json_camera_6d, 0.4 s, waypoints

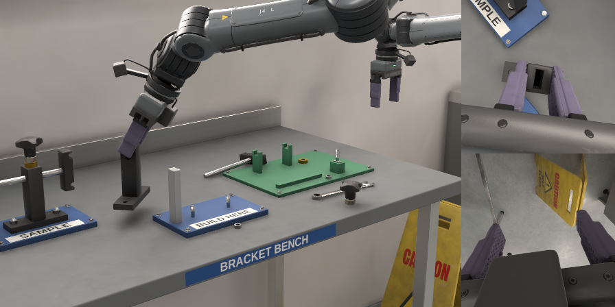R 460 -159 2295, 1 96 28, 68 -21 71, 94. L -198 -14 1505, -49 81 33, 18 -28 94, 30. Base. Camera 557, -1 -96 -28
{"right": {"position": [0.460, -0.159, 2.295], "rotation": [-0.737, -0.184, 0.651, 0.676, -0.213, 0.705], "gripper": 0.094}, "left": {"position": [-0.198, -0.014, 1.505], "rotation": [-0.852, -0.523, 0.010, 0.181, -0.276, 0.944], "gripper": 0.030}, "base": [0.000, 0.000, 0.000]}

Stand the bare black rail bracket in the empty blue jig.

{"right": {"position": [0.460, -0.159, 2.295], "rotation": [-0.737, -0.185, 0.651, 0.676, -0.214, 0.705], "gripper": 0.094}, "left": {"position": [-0.099, -0.048, 1.537], "rotation": [-0.699, -0.624, 0.349, 0.593, -0.234, 0.770], "gripper": 0.000}, "base": [0.000, 0.000, 0.000]}
